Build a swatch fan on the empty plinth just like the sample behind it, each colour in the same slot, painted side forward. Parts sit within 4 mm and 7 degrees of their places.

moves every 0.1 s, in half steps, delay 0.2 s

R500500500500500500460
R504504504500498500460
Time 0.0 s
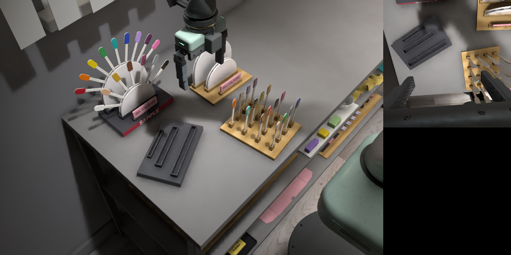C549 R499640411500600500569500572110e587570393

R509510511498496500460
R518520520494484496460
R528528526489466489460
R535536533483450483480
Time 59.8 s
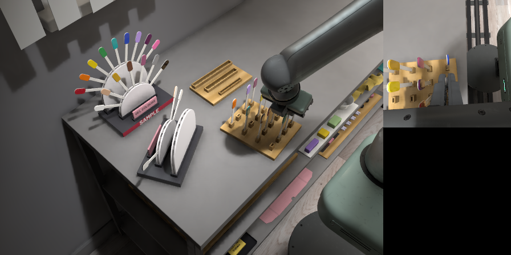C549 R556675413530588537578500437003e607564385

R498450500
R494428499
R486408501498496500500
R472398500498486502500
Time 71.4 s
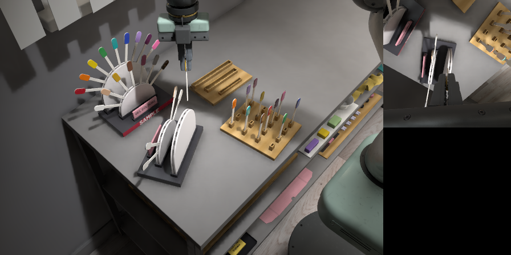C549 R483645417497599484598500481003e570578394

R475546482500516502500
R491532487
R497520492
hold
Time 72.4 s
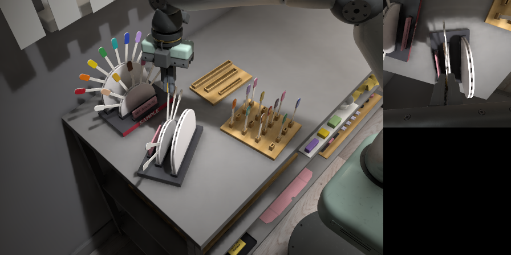C549 R478654413494599484595501470003e565581392

R500510498
R500510496
R498510496
R498510496
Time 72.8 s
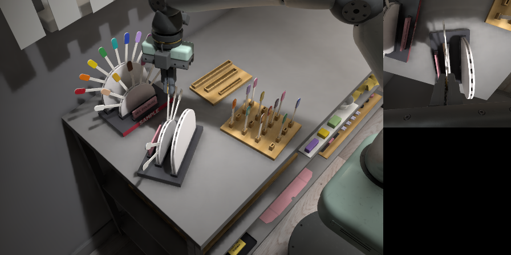C549 R478656413494599484596500470003e565581392

R498510496
R500510496
R500512498
R498512498
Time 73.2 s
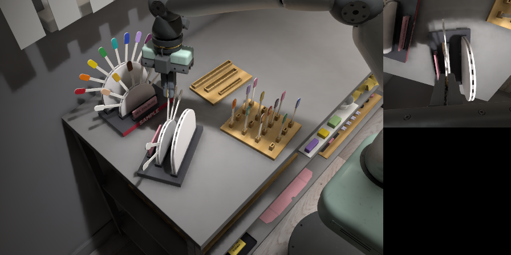C549 R478658412494599484596501470003e565582392

R498510496
R498508496
hold
R500502500500500500519
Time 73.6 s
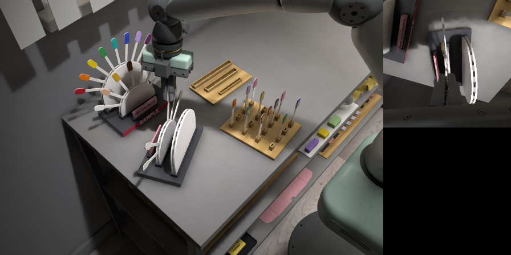C549 R478660411494599484596501470003e564582392

hold
hold
hold
hold
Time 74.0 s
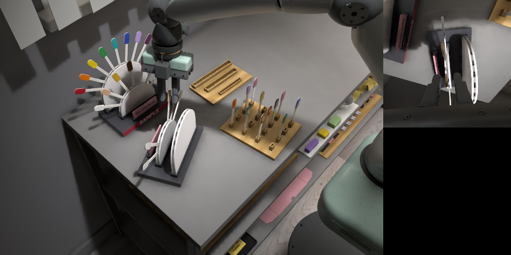C549 R478660411494599484596501470022e564582392

hold
R500488502
R501472506500498500500
R507450513500484500500
R514438521502468498500
R523446532504450498500
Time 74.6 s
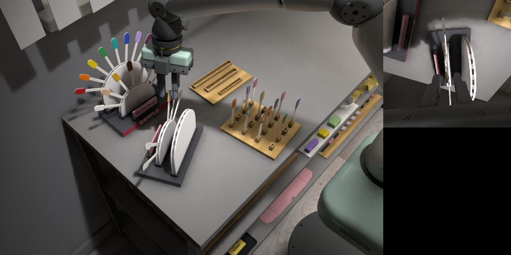C549 R478654412495599484597501475022e565581393

R533466539504432500500
R545490542504422500500
R551510540504418500500
R555518537504416500500
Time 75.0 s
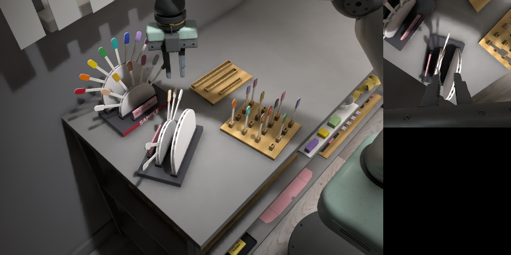C549 R485646421502599486597501522022e568580397

R559516533506414502500
R560512527504414504500
R562510525504414504500
R562512525504414504500
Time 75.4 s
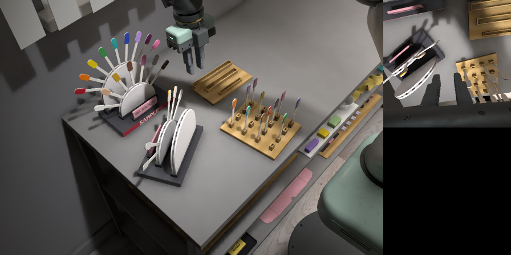C549 R498650428507600493564501577022e577575399

R562510521502414504500
R561510519502414504500
R561510519502416504500
R563512517500416504500
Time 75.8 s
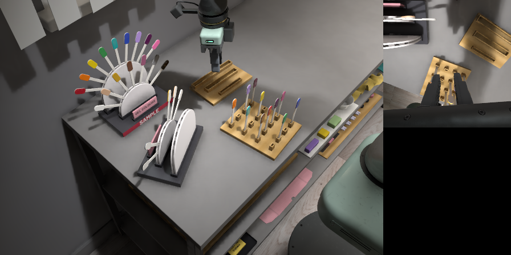C549 R513653433505600500496500600022e588570399

R563514519498416506500
R563518517498418506500
R563526517498424504500
R553536514498444502500
